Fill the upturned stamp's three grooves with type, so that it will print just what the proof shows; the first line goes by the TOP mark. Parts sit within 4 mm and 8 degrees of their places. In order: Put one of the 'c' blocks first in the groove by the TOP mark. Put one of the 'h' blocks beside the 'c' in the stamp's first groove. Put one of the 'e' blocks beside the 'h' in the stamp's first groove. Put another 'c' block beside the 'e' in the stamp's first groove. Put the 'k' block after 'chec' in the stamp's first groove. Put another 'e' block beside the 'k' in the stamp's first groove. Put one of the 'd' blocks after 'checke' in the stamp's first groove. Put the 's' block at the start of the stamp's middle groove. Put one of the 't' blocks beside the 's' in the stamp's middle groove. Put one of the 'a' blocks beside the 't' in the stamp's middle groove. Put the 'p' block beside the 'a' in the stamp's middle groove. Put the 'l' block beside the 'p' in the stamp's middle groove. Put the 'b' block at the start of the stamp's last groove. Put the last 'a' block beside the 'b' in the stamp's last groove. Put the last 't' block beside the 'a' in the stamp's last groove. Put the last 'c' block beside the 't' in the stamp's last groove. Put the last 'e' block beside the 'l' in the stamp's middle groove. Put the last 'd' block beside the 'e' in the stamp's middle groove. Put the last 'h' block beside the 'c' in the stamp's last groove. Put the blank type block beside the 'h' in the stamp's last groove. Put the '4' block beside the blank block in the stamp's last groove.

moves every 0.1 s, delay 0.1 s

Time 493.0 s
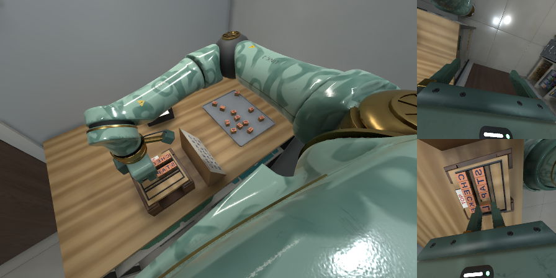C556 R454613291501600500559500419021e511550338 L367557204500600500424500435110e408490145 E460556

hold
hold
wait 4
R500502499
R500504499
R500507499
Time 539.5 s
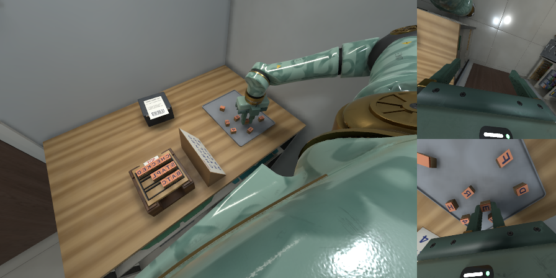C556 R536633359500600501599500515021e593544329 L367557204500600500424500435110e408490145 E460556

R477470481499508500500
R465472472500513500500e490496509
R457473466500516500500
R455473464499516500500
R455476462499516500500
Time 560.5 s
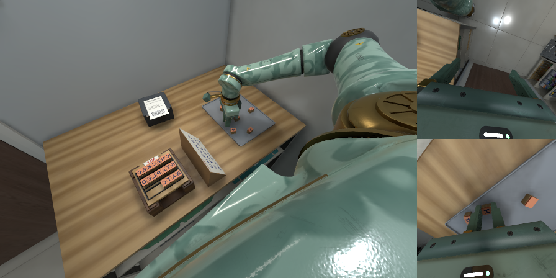C556 R515637361500600500480500598021e576549338 L367557204500600500424500435110e408490145 E460556

R500483499
R497473496500499500500
R493467489500498500500
R483465477500497500500
R474466465500495500500
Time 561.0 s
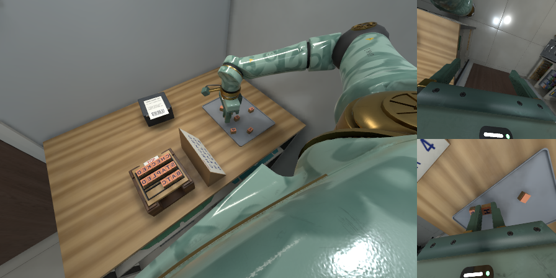C556 R514627358500600500479500598021e579546338 L367557204500600500424500435110e408490145 E460556

R468468457499493500500e482490509
R466469455499492500500
R466471454499493500500
R466474453499493500500
R466484454499493500500
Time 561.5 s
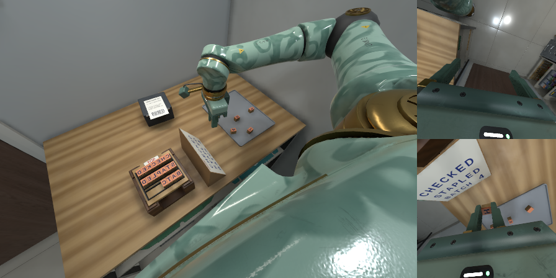C556 R498610337500600500468500595021e570541342 L367557204500600500424500435110e408490145 E460556

R466494453500492500500
R466499454500492500500
R466500454499493500500
R466500454499493500500
R466501454500493501500
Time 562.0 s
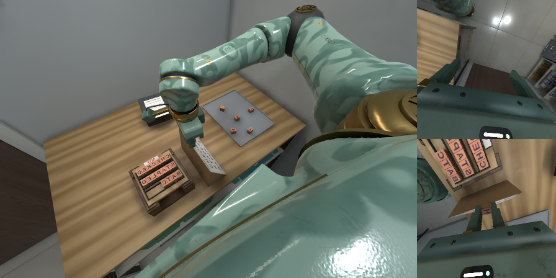C556 R481606313501600500455500589021e545542346 L367557204500600500424500435110e408490145 E460556

R466503455500493501500
R467506456499493501500
R471508461499494501500
R477510469500495501500
R485512480500496500500
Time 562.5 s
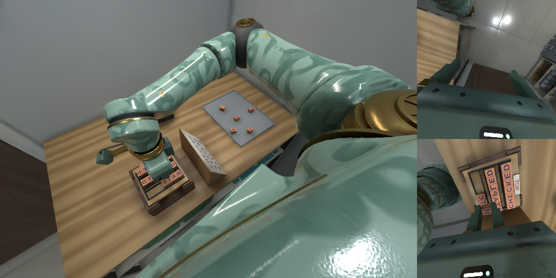C556 R464608289500600500445500583021e516546340 L367557204500600500424500435110e408490146 E460556

R493513490
R498509496
hold
R500500500
hold
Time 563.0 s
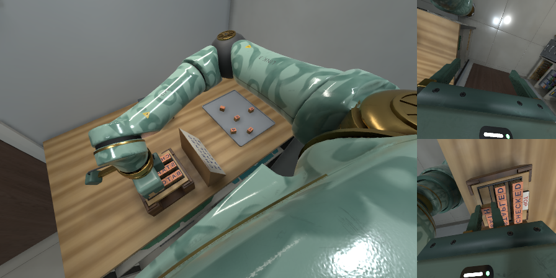C556 R459613284500600500442500581021e509550337 L367557204500600500424500435110e408490145 E460556

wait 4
R500501501
R501504501
R501507501
R502508501
R502509501
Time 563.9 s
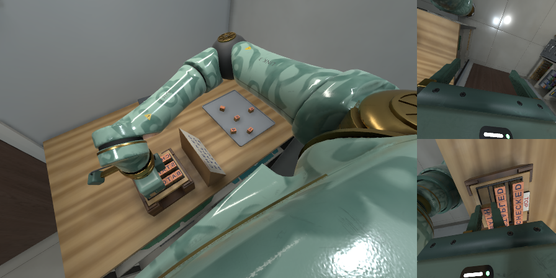C556 R459615284500600500442500581021e509551337 L367557204500600500424500435110e408490145 E460556

R503509501
R502508501
R502509501500500500500
R502511501
R502513501
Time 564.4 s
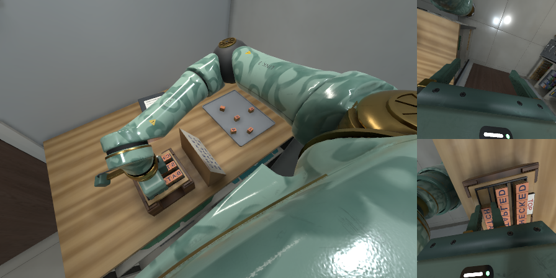C556 R460620284500600500441500581021e510553337 L367557204500600500424500435110e408490146 E460556

R502512501
hold
R502512501
hold
R502511501
R501506501
R501501500500500499510
R501499500500500499505
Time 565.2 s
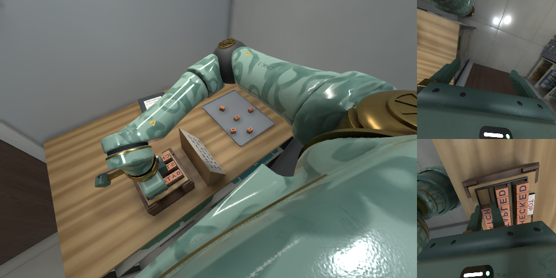C556 R460620285500600500441500581021e510553337 L367557204500600500424500435110e407490146 E460556

R500498500500500500500
hold
hold
hold
hold
R501500500
